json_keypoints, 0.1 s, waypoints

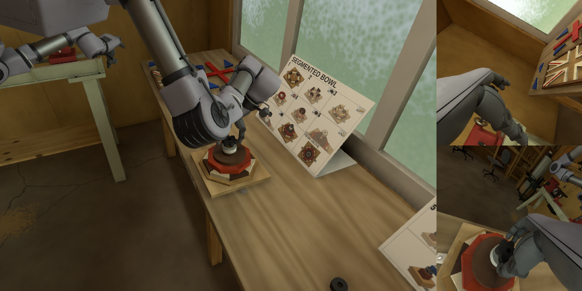R 239 -344 907, -1 0 -100, -53 85 0, 54, tips 15 11 124, 24 80 125, 5 80 125, -11 40 66, -27 37 59. L 398 338 1004, 37 52 -77, -87 -11 -48, 96, tips 15 12 123, 26 -105 124, 5 -106 125, -16 -106 122, -40 -102 103. Base. Camera -364 -681 1461, 65 41 -64, 53 -85 -1
{"right": {"points": [240.0, -343.7, 1027.3, 258.9, -375.1, 907.3, 219.8, -312.6, 907.4], "thumb": [15.0, 11.4, 124.3], "index": [23.5, 80.3, 125.0], "middle": [5.0, 79.9, 125.1], "ring": [-11.3, 39.9, 65.8], "little": [-27.0, 37.5, 59.2]}, "left": {"points": [354.6, 275.9, 1096.5, 347.9, 331.6, 975.6, 448.8, 344.1, 1031.5], "thumb": [15.0, 12.0, 123.1], "index": [25.9, -105.4, 124.4], "middle": [5.0, -106.2, 125.3], "ring": [-16.1, -106.3, 121.7], "little": [-39.7, -102.0, 103.2]}, "base": [0.0, 0.0, 0.000]}

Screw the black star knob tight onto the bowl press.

{"right": {"points": [240.6, -344.5, 1028.4, 256.5, -371.1, 908.3, 223.4, -318.2, 908.4], "thumb": [15.0, 10.4, 124.3], "index": [22.5, 70.3, 125.0], "middle": [5.0, 68.9, 125.0], "ring": [-11.5, 40.5, 65.1], "little": [-27.4, 37.3, 58.1]}, "left": {"points": [355.7, 276.7, 1098.1, 347.7, 331.0, 976.6, 449.0, 344.6, 1031.4]}}
